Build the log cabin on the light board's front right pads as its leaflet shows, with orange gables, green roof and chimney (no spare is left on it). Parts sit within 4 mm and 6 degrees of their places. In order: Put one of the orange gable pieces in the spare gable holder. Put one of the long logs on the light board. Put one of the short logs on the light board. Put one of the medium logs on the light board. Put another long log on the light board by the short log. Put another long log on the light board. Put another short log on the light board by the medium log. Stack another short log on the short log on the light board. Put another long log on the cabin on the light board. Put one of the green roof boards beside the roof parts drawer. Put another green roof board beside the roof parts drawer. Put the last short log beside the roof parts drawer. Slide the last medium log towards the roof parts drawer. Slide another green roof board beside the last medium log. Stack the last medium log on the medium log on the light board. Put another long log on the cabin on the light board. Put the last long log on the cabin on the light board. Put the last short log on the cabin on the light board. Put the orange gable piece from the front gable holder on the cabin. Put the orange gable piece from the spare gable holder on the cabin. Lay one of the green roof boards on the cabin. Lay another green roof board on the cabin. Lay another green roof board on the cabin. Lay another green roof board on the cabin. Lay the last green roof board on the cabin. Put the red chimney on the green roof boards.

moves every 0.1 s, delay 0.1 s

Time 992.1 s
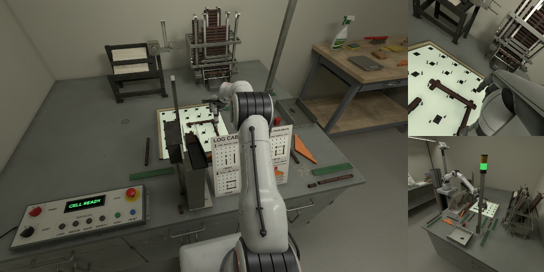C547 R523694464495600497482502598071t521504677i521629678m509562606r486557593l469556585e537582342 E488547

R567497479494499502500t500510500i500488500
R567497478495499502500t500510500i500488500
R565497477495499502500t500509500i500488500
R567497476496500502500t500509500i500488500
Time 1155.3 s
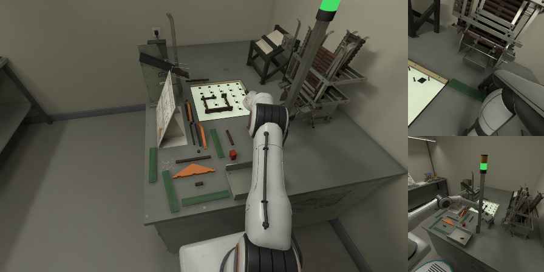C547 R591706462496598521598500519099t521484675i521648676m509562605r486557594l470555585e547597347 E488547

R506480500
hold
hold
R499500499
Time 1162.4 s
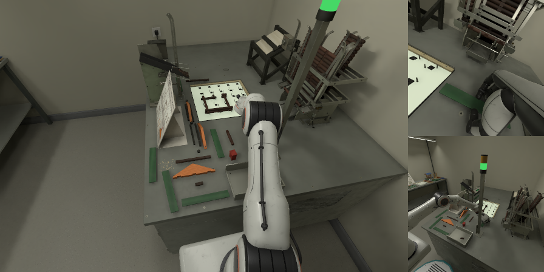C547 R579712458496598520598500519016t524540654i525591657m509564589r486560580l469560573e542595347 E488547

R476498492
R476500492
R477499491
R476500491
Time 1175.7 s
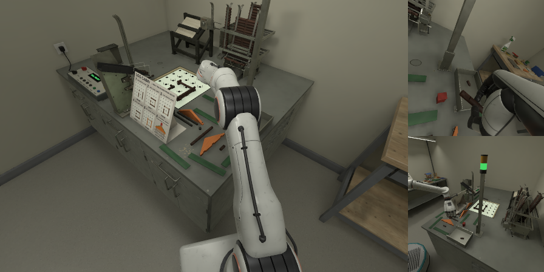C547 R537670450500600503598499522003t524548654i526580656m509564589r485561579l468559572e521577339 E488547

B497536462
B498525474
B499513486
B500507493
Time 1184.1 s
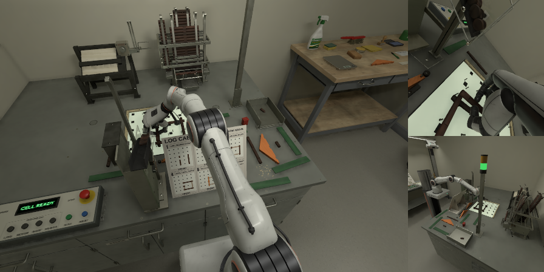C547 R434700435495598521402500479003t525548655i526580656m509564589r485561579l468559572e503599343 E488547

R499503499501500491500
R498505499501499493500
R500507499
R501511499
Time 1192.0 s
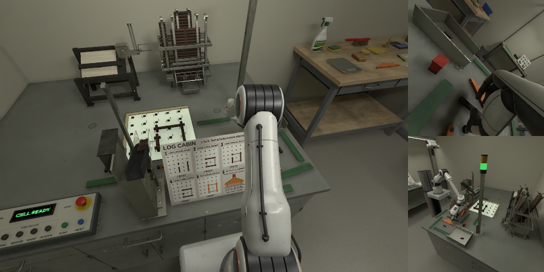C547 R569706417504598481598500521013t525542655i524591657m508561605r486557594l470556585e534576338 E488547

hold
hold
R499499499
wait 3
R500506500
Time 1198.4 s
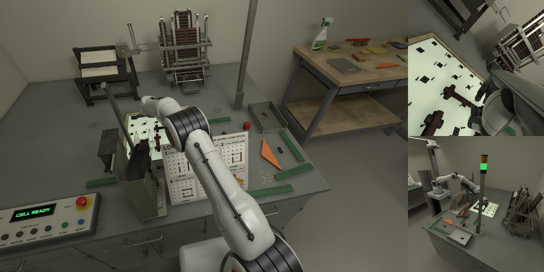C547 R452697452523597507497494600008t525546655i525587656m509562601r486557591l470556582e490592334 E488547

R565496488497519500500m500500503r500500503l500500502
R565496488497520500500
R565497488497520500500m499500503
R566497487498519500500
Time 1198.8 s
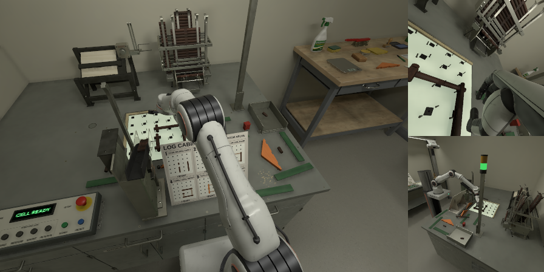C547 R480696447521598497525498597013t524542655i525591656m509562603r486557594l470555585e499582334 E488547

R566496486498519500500
R564496486498519499500
R565496486499518499500
R566497486500518500500
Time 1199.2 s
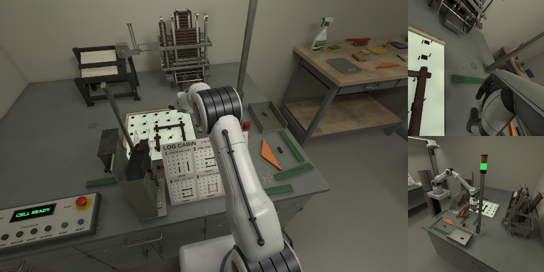C547 R511695440517598489554500584013t524542655i524591656m508562605r486557594l470555585e512574334 E488547

R564496485500518500500
R559497485499517500500
R549497488500514499500
R536498491500511499500
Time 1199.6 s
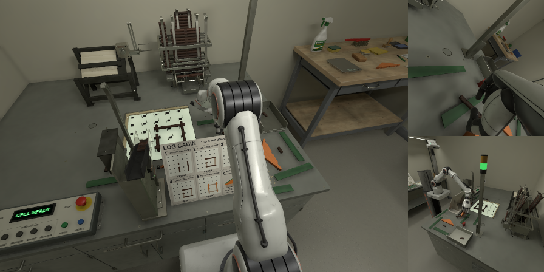C547 R534694435513598486572501570013t524542655i524591656m508562605r486557594l470555585e519570334 E488547

R522498495500506499500
R509498497
R501499498499501499500
R499499499
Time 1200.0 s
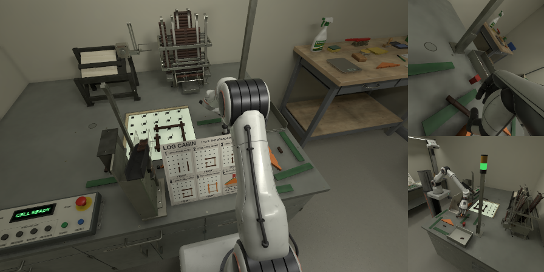C547 R542693433512598485577500564013t524542655i524591656m508562605r486557594l470555585e523569334 E488547

hold
R501501497
R503506493501501500500
R504510492
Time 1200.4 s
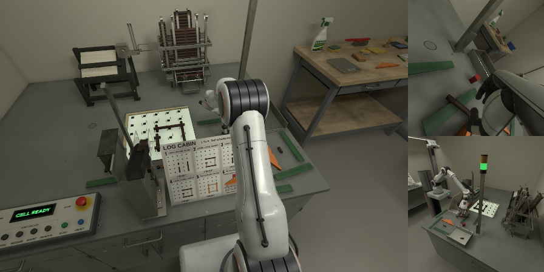C547 R542695432512598485577500563013t524542655i524591656m508562605r486557594l470555585e523570334 E488547

R502511495500501500500
R501513498
R500518499
R500520499
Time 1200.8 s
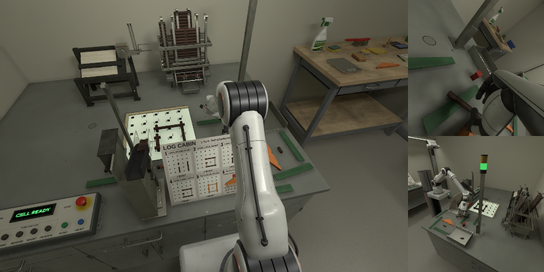C547 R542700431512598484578500562013t524542655i524591656m508562605r486557594l470555585e523571335 E488547

R500519500
R500516499
R500513499
R500508499
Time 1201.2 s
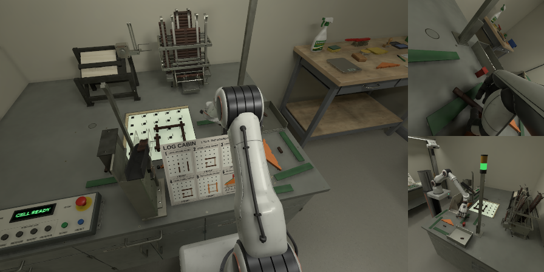C547 R542709430512598484578501562013t524542655i524591656m508562605r486557594l470555585e522576338 E488547

hold
hold
hold
Rt500505500i501495500
hold
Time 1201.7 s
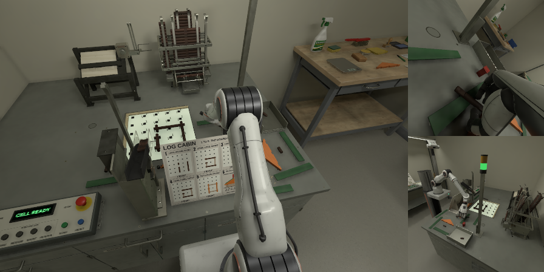C547 R542710431512598484578500563013t524542655i524591656m508562605r486557594l470555585e522578339 E488547

hold
Rt500502500i500495500
Rt500502500i500495500
Ri500495500
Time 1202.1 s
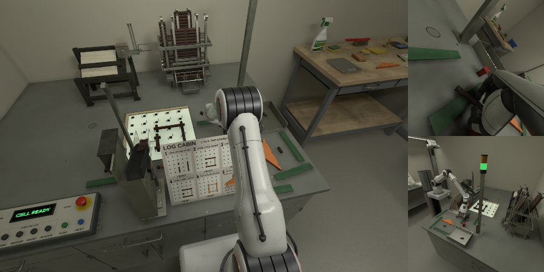C547 R542710431512598484578500563005t525548655i525586657m508562605r486557594l470555585e522578339 E488547

Rt500499500i500499500
Rt500501499i500497499m500500499r500500499l501500499
Rt501504498i501495497m501500496r500500496l501501496
Rt501507497i501493496m501500495
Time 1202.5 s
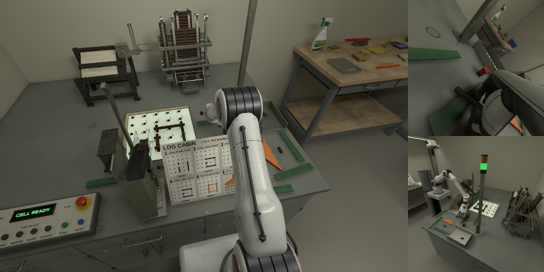C547 R542710431512598484578500563004t524548655i525584657m509562605r486557593l470555584e522578339 E488547

Rm500500495r500500496l501501496
Rt500507497i501493497m500500495r500500496l501501496
Rm500500496r500500496
Rm500500496r500501496l500501497
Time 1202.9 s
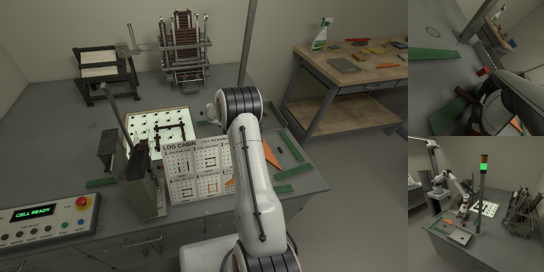C547 R542710431512598484578500563002t525549654i526582656m509562598r486557588l470557579e522578339 E488547

R500495499m500500496r500501496l500500497
R500486499
R499477500500499500500t501506498m500500496r500501496l500501497
R497474501m500501496l500501497
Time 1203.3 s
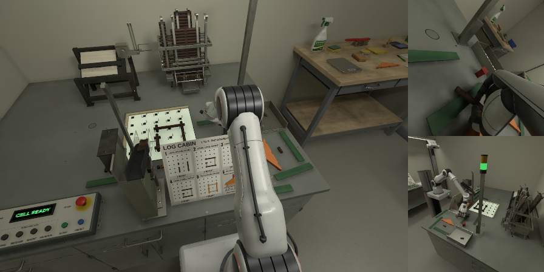C547 R542706430512598485578500563002t524549654i526582656m509562594r486558583l470557575e522576338 E488547

R487478505499495501500
R471486511498489501500m500502498r499502498l500501498
R457493515498485501500
R445496517499482502500
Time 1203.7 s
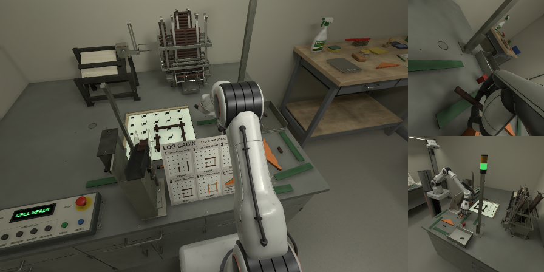C547 R533699434513598484570502571003t524549654i526582656m509564590r486559580l469559572e521572335 E488547

R440496518499481503500
R437496518499480503500
R437496517500480503500
R438497515501480504500
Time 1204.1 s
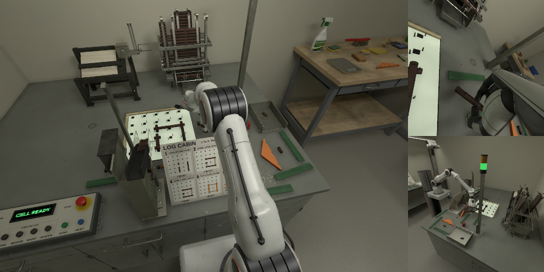C547 R507697442515598486546505589003t524549654i526582656m509564589r486560580l469559572e512576336 E488547

R438498515501480504500
R438499515502480504500
R437499514502480504500
R437500513503480504500
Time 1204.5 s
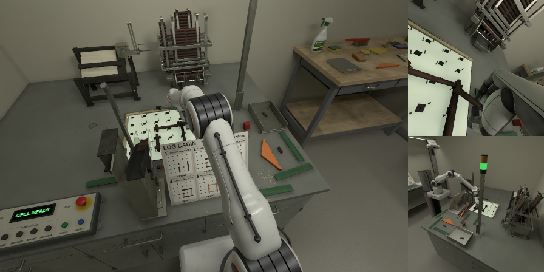C547 R479697449515598491517506598003t524549654i526582656m509564589r486560580l469559572e504582336 E488547

R439500512504480504500
R443500511504481503500
R451500510504484503500
R465501507503489503500
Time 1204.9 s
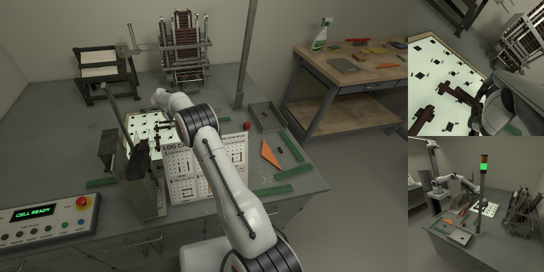C547 R452697455514599499487502599003t524549654i526582656m509564589r486560580l469559572e496591338 E488547

R481501504503493503500
hold
R500499499
hold
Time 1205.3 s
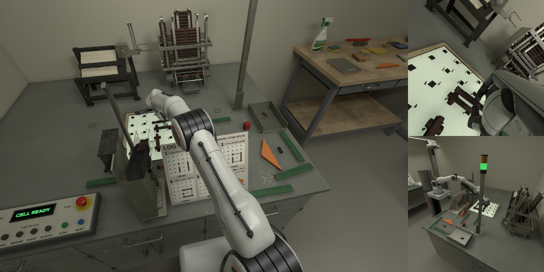C547 R444698457513599503479500598003t524549654i526582656m509564589r486560580l469559572e494596338 E488547

hold
hold
R502499500
R503499500
hold
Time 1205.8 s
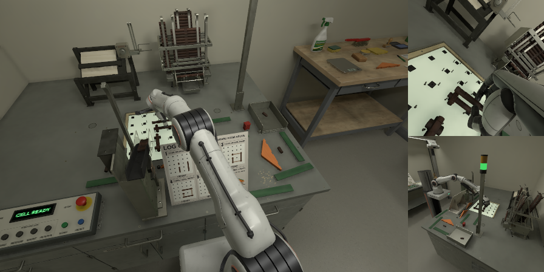C547 R444698457512599504479499598003t524549654i526582656m509564589r486560580l469559572e494595338 E488547

hold
hold
R501500498505501501500
R501501497510502502500
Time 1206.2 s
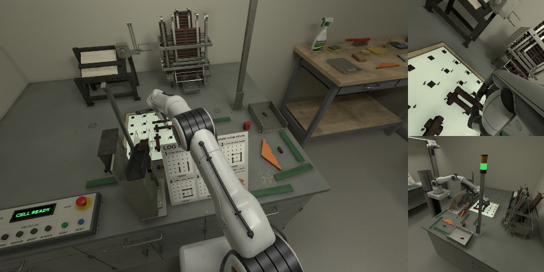C547 R445698457512599505479498598003t524549654i526582656m509564589r486560580l469559572e494595338 E488547

R500502496512502502500
R500502497510502501500
R500505498506501501500
R500508499
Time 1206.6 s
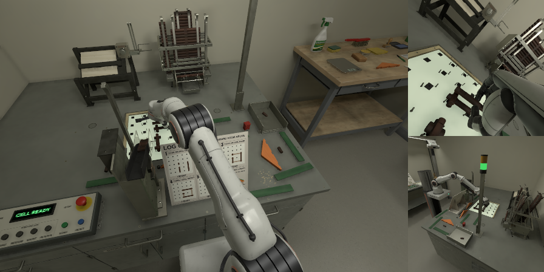C547 R444699457509598519482483597003t524549654i526582656m509564589r486560580l469559572e493590335 E488547

R501511499
R501513499
R501511499
R501507499
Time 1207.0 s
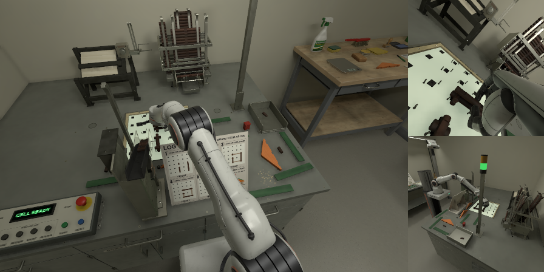C547 R444705457509598519482482597003t524549654i526582656m509564589r486560580l469559572e493592336 E488547

R501503499
hold
hold
R501499499
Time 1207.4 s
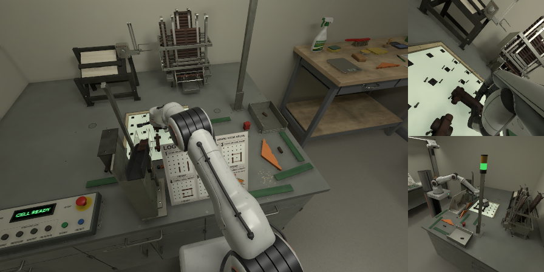C547 R444706457509598520482482597003t524549654i526582656m509564589r486560580l469559572e492593336 E488547

R501498499500501499500
hold
R502499500
hold
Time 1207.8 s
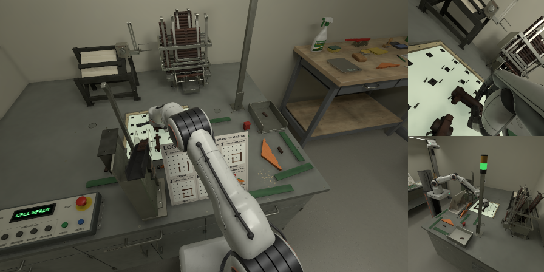C547 R444706457510598520483482597003t524549654i526582656m509564589r486560580l469559572e492594336 E488547

hold
R500498499
hold
R500499499
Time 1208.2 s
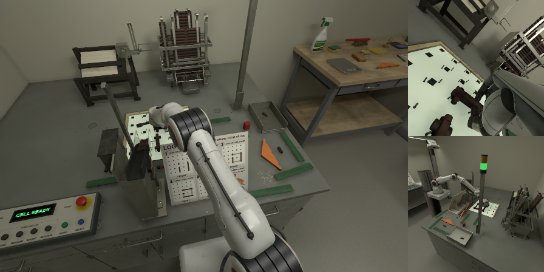C547 R444706457510598520483482597003t524549654i526582656m509564589r486560580l469559572e492594336 E488547

hold
R501500499
R502500499
hold
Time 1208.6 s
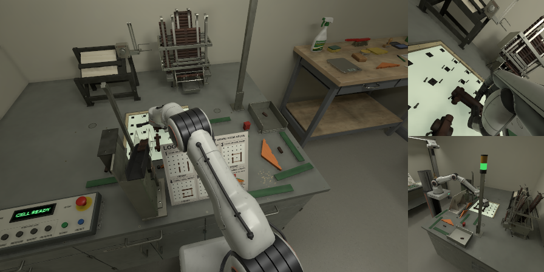C547 R444706457510598520483482597003t524549654i526582656m509564589r486560580l469559572e492594336 E488547

hold
R501500499
hold
R501499499
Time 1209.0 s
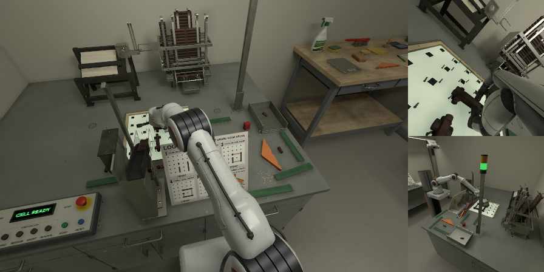C547 R444706457510598520483482597003t524549654i526582656m509564589r486560580l469559572e492594336 E488547

R501494499
R501489499
R501490499
hold
